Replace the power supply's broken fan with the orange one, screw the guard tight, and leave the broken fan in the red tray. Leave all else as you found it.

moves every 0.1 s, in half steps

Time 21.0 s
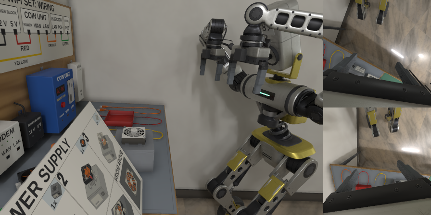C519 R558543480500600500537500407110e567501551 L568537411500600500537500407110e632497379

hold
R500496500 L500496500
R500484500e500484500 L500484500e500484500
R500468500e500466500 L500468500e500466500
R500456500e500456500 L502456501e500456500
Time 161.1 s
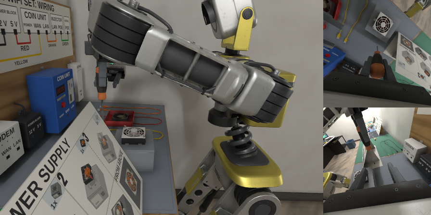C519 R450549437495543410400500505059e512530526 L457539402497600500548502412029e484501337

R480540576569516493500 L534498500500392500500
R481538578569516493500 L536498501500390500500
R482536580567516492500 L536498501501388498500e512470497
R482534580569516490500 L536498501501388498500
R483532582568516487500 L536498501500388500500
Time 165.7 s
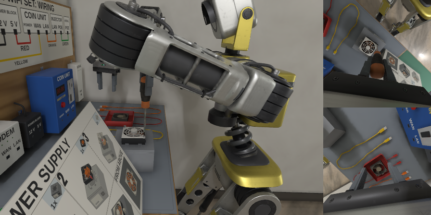C519 R442564475500600500405500531059e501513517 L491545404498600499537500407029e484502334

L499504502499620502500e497508500
L499504502498618503500e500500497
L499504502500618503500
L499504502500620503500e500504497
L499504502499620502500e501500496
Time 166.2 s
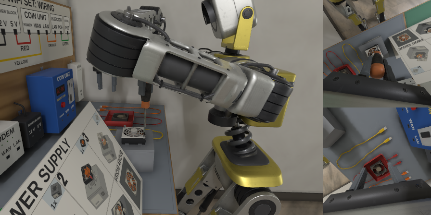C519 R442564475500600500405500531059e501513517 L491545405499600502435500424029e483505334

L500504503500612503500
L499504502500570503500
L499504502500526503500
hold
hold
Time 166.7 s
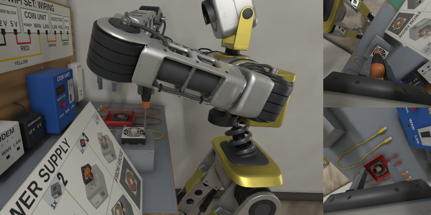C519 R442564475500600500405500531059e501513517 L491545405499600502409500458029e483507334

L498496503500500500500
L496490502500492500500
L499490502499450502500
L501494498500404503500e512466494
L501498498502382501500
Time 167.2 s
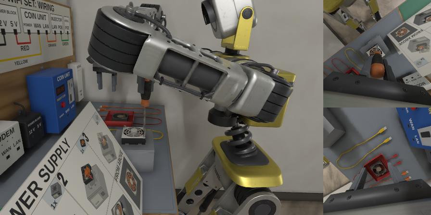C519 R442564475500600500405500531059e501513517 L490543405497600501438499422029e484503334

L500500497503378500500e516462494
L498500499501378498500
L498498499500378500500
L501500498500378500500e519462501
L501500498500378500500
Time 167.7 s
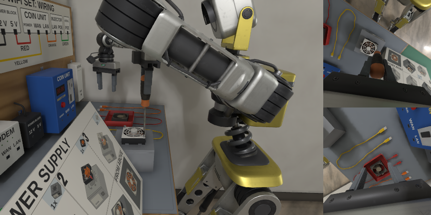C519 R442564475500600500405500531059e501513517 L490544404498600498543499410029e488494333

L501498498502378501500
L501498498502378501500e522462501
L501500498500378500500
L501500498500378500500
L502500501502378501500e526462504
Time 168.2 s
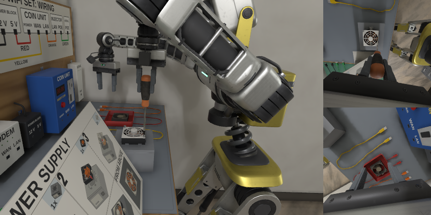C519 R442564475500600500405500531059e501513517 L491544404500600497600500499029e493484333

L502498501502378501500
L503498500500380500500
L503500500500380500500e535460510
L502500501500378500500
L502500501499378502500
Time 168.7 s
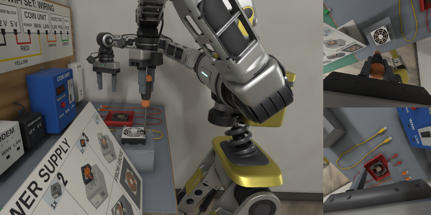C519 R442564475500600500405500531059e501513517 L491544404502600499545500589029e502474335

L500498500500378500500
L500498500500378500500e546460518
L500500503500378500500
L500500503499386502500
L499506502499428502500
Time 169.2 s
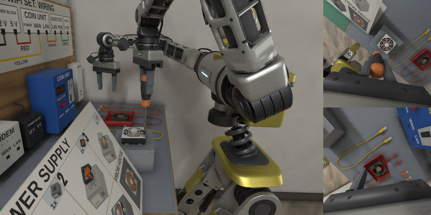C519 R442564475500600500405500531059e501513517 L491544405502600501444500583029e513464340

L500512500500482500500
L500512500501546498500
L500506497500594500500
L500504497500618500500
L500504497498624499500e455538480
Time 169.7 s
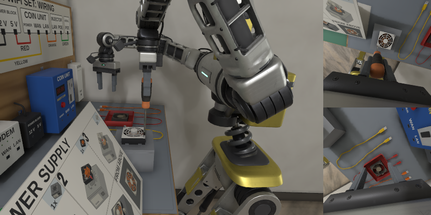C519 R442564475500600500405500531059e501513517 L491545405502600500503500600029e508469338

L500504497498624499500
L498504496498624499500
L497504498500624497500e462542488
L497504498500624497500
L497504498498624499500
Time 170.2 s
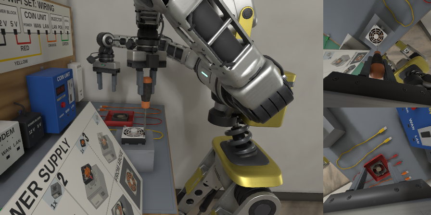C519 R442564475500600500405500531059e501513517 L491545404501600498591500541029e498479335

L497504498500624500500e471538492
L497504498500624500500
L498504499500626500500
L497504500498626499500
L497504500498624499500e480536498
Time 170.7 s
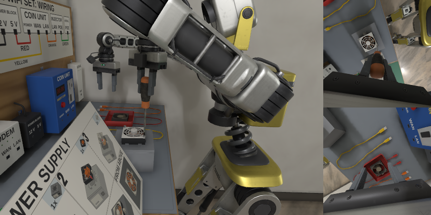C519 R442564475500600500405500531059e501513517 L491545404499600498576499436029e490489333

L497504500500624500500
L497504500500624500500
L497504500500624500500e482536497
L499504502500624500500
L500504500499624502500
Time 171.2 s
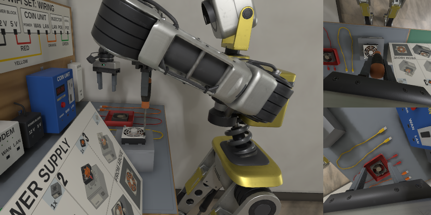C519 R442564475500600500405500531059e501513517 L491545405498600500476500403029e486498333

L499504502499624502500
L499504502500624500500e487536501
L499504502500616500500
L500504500500574500500
L498504499500530500500
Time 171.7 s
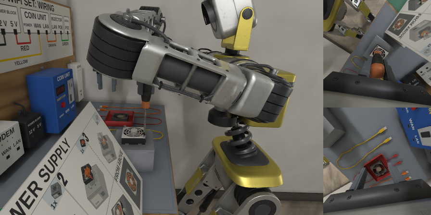C519 R442564475500600500405500531059e501513517 L491545405499600502410500457029e483506334

hold
hold
L498496499
L498490499500492500500
L498490499499450502500
L498494499499406502500e511468495
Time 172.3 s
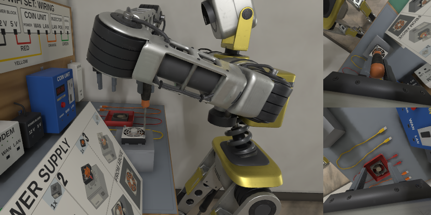C519 R442564475500600500405500531059e501513517 L491544405499600501417500445029e483505334

L500498500502384501500
L498500499502378501500
L498500499502378501500e517462497
L498498499500378500500
L501498498502378501500
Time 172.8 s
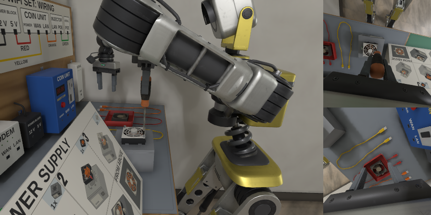C519 R442564475500600500405500531059e501513517 L490544404498600499510499401029e487495333

L501500498502378501500e518464498
L501500498502378501500
L501498498500378500500e523462499
L501498498500378500500
L500500500502378501500
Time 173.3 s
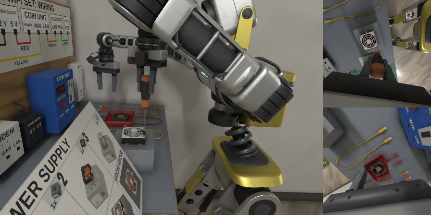C519 R442564475500600500405500531059e501513517 L491544404500600497594500466029e493485333

L503500500502378501500e529460504
L503500500500378500500
L502498501500378500500
L502500501502378501500e533462509
L502500501502378501500
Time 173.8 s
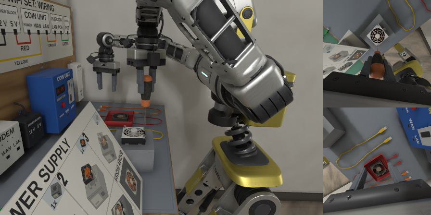C519 R442564475500600500405500531059e501513517 L491544404502600499572500570029e501475335

L502498501500380500500
L502498501500380500500e542460517
L500500503500378500500
L502500501499378502500
L500500500499386502500
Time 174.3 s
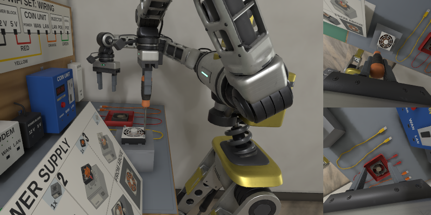C519 R442564475500600500405500531059e501513517 L491544405502600501469500595029e511465339

L500506500500428500500
L500512500500480500500
L498510499500546500500
L500506497500596500500e464528482
L500504497498618499500
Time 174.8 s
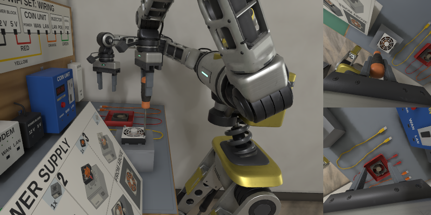C519 R442564475500600500405500531059e501513517 L491545405502600501471500596029e511466339

L500504497498624499500
L500504497498624499500
L498504496500624497500e460540484
L498504496500624497500
L497504498498624499500
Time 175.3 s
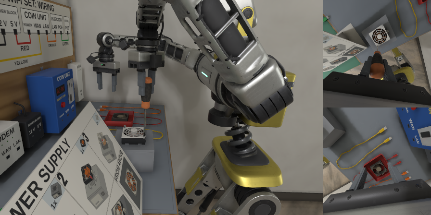C519 R442564475500600500405500531059e501513517 L491545404502600499573500569029e500476335

L497504498498624499500
L497504498498624499500e469540492
L497504498500624500500
L498504499500624500500
L497504500498624499500e477536498
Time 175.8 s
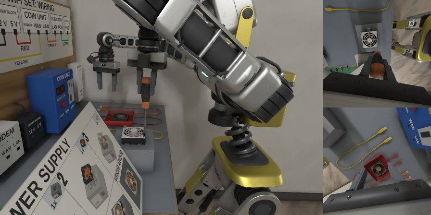C519 R442564475500600500405500531059e501513517 L491545404499600498594500465029e492486333

L497504500498624499500
L497504500500626500500
L497504500500626500500e480538498
L497504500500624500500
L499504502500624500500
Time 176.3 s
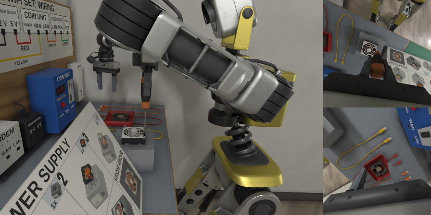C519 R442564475500600500405500531059e501513517 L491545405498600500509500400029e487495333

L499504502500624500500
L499504502500624500500e487534501
L500504500500624500500
L500504500500616500500
L500504500500574500500
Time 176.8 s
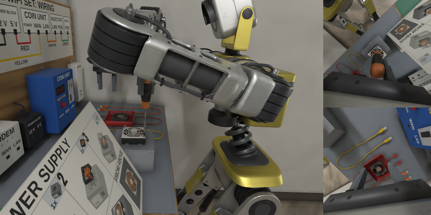C519 R442564475500600500405500531059e501513517 L491545405499600502415500447029e483505334

L499504502500530500500
hold
hold
L498496499
L498490499500492500500
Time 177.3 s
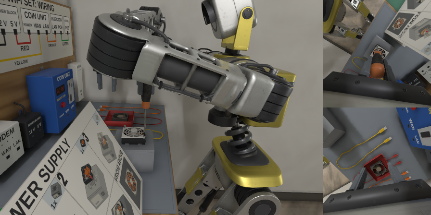C519 R442564475500600500405500531059e501513517 L491545405499600502409500458029e483506334

L498490499500450500500
L498494499500406500500e512466497
L498498499502384501500
L498498499500378503500
L498500499500378500500e516464499
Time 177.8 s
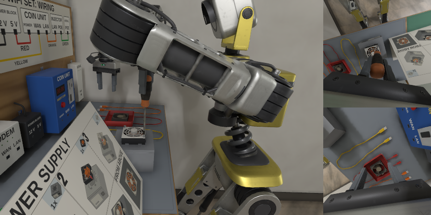C519 R442564475500600500405500531059e501513517 L490544405498600500466499406029e486498333

L500500500500378500500
L500500497502378501500
L500500497502378501500e521464498
L501498498502378501500
L501498498500378500500
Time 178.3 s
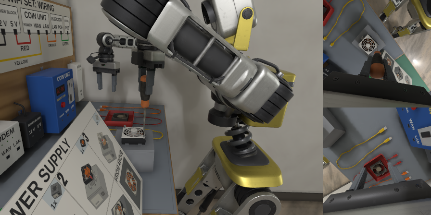C519 R442564475500600500405500531059e501513517 L490544404498600498570500429029e491489333

L501500498500378500500e523462502
L501500498502378501500
L502498501502378501500
L503498500500378500500e530462507
L502500501500378500500
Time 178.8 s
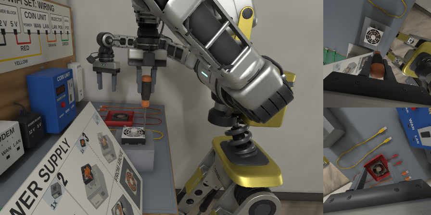C519 R442564475500600500405500531059e501513517 L491544404501600498595500532029e498479334

L502500501500378500500
L502500501500378500500e538460512
L502498501499378502500
L502498501499378502500
L502500501500378500500
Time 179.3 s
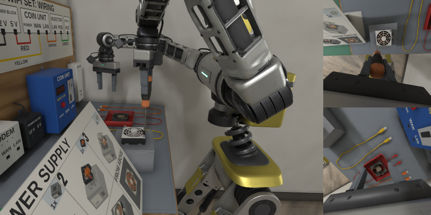C519 R442564475500600500405500531059e501513517 L491544404502600500513500599029e507469337

L500500500502378501500e548460522
L499500502499388502500
L499506502500428500500
L500514500500480500500
L500510497500546500500
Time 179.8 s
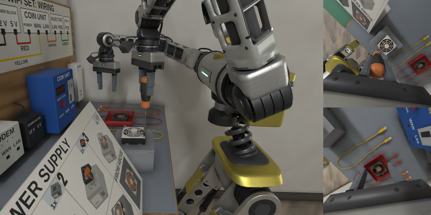C519 R442564475500600500405500531059e501513517 L491545405502600502441500581029e515462342

L501504498500596500500
L500504497498620499500
L500504497498624499500e455540480
L498504496498624499500
L498504496500624500500
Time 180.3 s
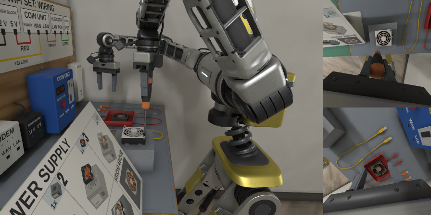C519 R442564475500600500405500531059e501513517 L491545404502600499536500593029e505471337

L497504498498624499500e460540486
L497504498498624499500
L497504498498626499500
L497504498500626500500e470540491
L497504498500624500500
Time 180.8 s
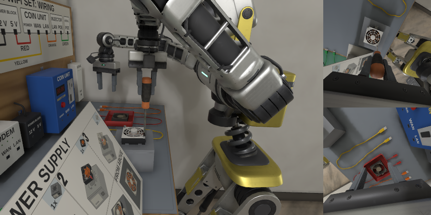C519 R442564475500600500405500531059e501513517 L491545404500600498600500508029e495482334

L497504500500624500500
L497504500498624499500e475538497
L497504500498624499500
L497504500500624500500
L497504500500626500500e480538498
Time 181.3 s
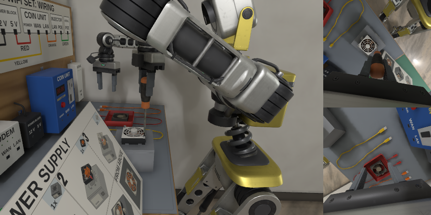C519 R442564475500600500405500531059e501513517 L491545404498600499551500414029e489492333

L497504500500626500500
L499504502500624500500
L499504502500624500500e484536501
L499504502500624500500
L500504500500624500500
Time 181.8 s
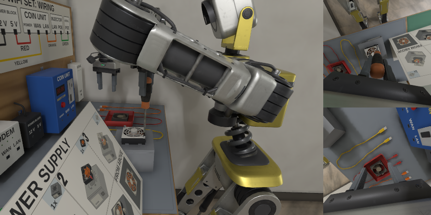C519 R442564475500600500405500531059e501513517 L491545405498600501445500416029e485501333

L500504500500616500500
L500504500500576500500
hold
hold
hold
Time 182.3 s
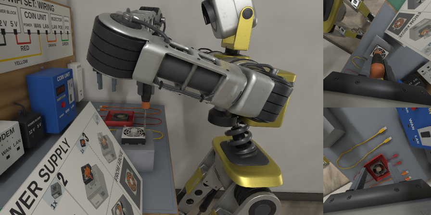C519 R442564475500600500405500531059e501513517 L491545405499600502410500457029e483506334

L498496499
L498490499500494500500
L498490499500452500500e510474497
L500494500499406502500
L500498500500382500500
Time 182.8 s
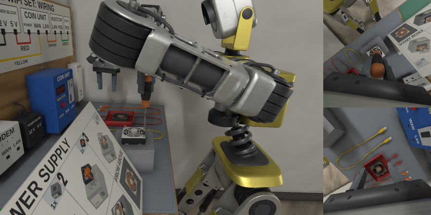C519 R442564475500600500405500531059e501513517 L491544405498600501437499422029e485501333

L498500499502378501500
L497500498502378501500e518462496
L500498497502378501500
L501498498500378500500
L501500498500378500500e519464501
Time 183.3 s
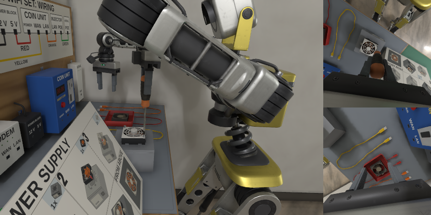C519 R442564475500600500405500531059e501513517 L491544404498600498543499410029e489492333

L500500500500378500500
L501498498502378501500
L501500498502378501500e526462501
L501500498502378501500
L502498501500378500500
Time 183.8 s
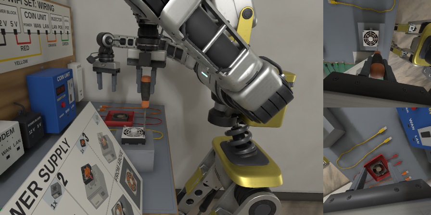C519 R442564475500600500405500531059e501513517 L491544404500600498600500499029e495482333

L502498501500378500500e530460509
L502500501500378500500
L503500500499378502500
L503500500499380502500e538460512
L502498501502380501500
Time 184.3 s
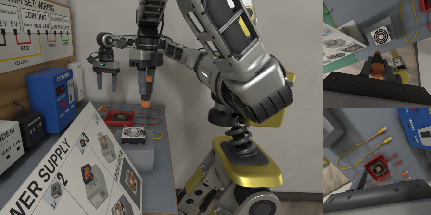C519 R442564475500600500405500531059e501513517 L491544404502600499545500589029e504472336

L502498501502378501500
L500500500500378500500e545460523
L499500502500378500500
L500500503500386500500
L500506500500428500500
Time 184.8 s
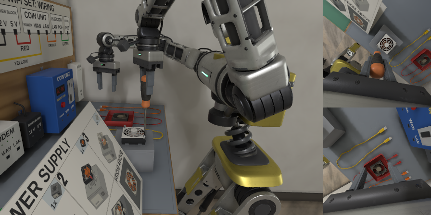C519 R442564475500600500405500531059e501513517 L491544405502600501444500583029e515462342

L500512500500482500500
L500510500500546500500
L501506498498594499500
L500504497498618499500
L500504497498624499500e455538477
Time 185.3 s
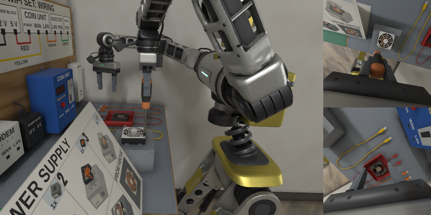C519 R442564475500600500405500531059e501513517 L491545405502600500504500600029e509467339

L498504496500624497500
L498504496498624499500
L498504496498624499500e462540485
L497504498498622499500
L497504498498622499500
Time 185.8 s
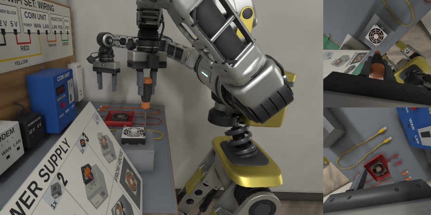C519 R442564475500600500405500531059e501513517 L491545404501600498591500541029e499477335

L497504498498624499500e470540491
L497504498500624500500
L498504499500624500500
L497504500498624499500e475536497
L497504500498624499500
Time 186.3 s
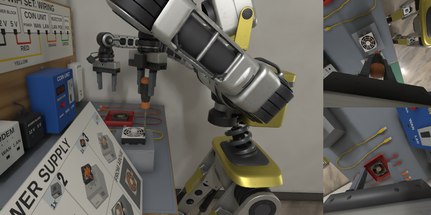C519 R442564475500600500405500531059e501513517 L491545404499600498577500436029e492487333

L497504500500624500500
L497504500500624500500e480538498
L497504500500624500500
L499504502500624500500
L499504502500624500500e484536501
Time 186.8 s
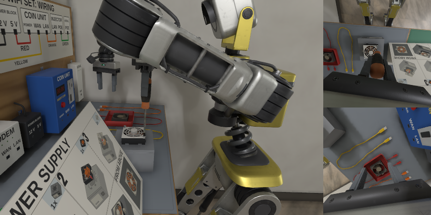C519 R442564475500600500405500531059e501513517 L491545405498600500475500403029e487497333

L499504502500624500500
L500504500500624500500
L500504500500616500500
L500504500500574500500
L500504500499528502500e499502502
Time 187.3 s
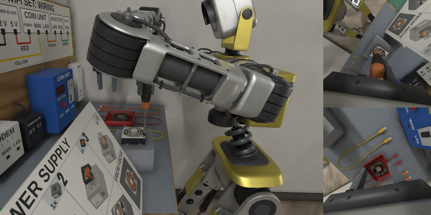C519 R442564475500600500405500531059e501513517 L491545405499600502410500457029e483505333

hold
hold
L498496499
L498490499500492500500
L498490499500452500500
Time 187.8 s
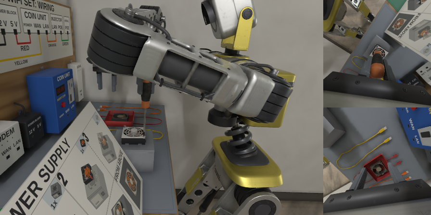C519 R442564475500600500405500531059e501513517 L491544405499600502412500452029e484504333

L498494499500406500500
L498498499500382500500e515462496
L498500499502378501500
L498500499502378501500
L498500499500378500500e517464500
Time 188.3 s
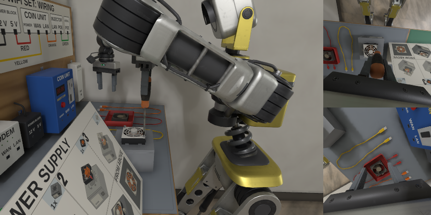C519 R442564475500600500405500531059e501513517 L490544404498600500499500400029e487496333

L501498498500378500500
L501498498502378501500
L501500498502378501500e522462501
L501500498500378500500
L502498501500378500500
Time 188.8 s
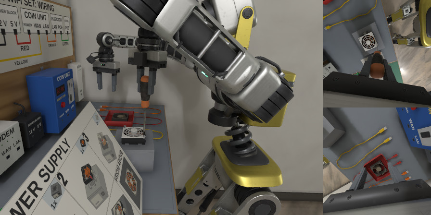C519 R442564475500600500405500531059e501513517 L491544404499600498590499456029e493486333

L502498501502378501500e528462505
L501500498502378501500
L501500498500378500500
L502500501500378500500e533460509
L502498501499380502500
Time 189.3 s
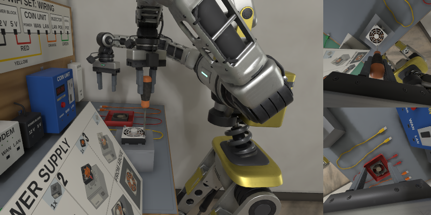C519 R442564475500600500405500531059e501513517 L491544404502600498579500561029e500476335

L503498500499380502500
L502500501502378501500e541460515
L500500503502378501500
L500498503500378500500
L500498500500378500500
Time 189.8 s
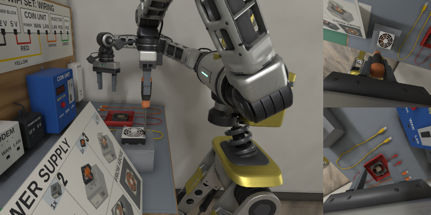C519 R442564475500600500405500531059e501513517 L491544405502600501479500598029e511466339

L500500500500386500500
L500508500500428500500
L500514500500480500500e497502505
L500510500500540500500e467522484
L500506497500586500500
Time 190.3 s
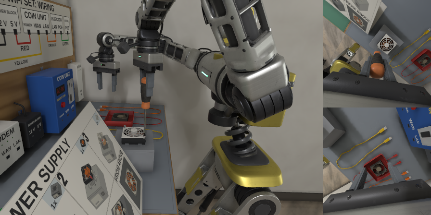C519 R442564475500600500405500531059e501513517 L491545405502600501458500591029e514463341

L500504497500608500500
L500504497498612499500
L498504499498612499500
L498504496498612499500
L498504496500612500500e468536487
